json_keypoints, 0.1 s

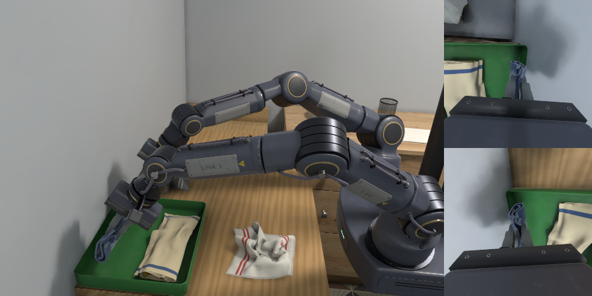R 739 96 116, 54 22 -81, -83 1 -56, 12. L 740 293 114, 56 0 -83, 83 -1 56, 10. Base. Camera 418 987 706, 10 -88 -46, -99 -13 2
{"right": {"points": [673.7, 69.7, 212.9, 752.5, 95.7, 124.6, 725.7, 96.0, 106.7]}, "left": {"points": [673.4, 293.3, 213.9, 752.7, 292.5, 122.6, 727.9, 293.0, 106.0]}, "base": [0.0, 0.0, 0.000]}

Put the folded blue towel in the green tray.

{"right": {"points": [675.1, 69.6, 209.3, 753.0, 95.5, 120.5, 729.3, 95.7, 104.5]}, "left": {"points": [675.7, 293.2, 210.1, 754.7, 292.3, 118.8, 732.0, 292.6, 103.3]}, "base": [0.0, -0.2, 0.000]}
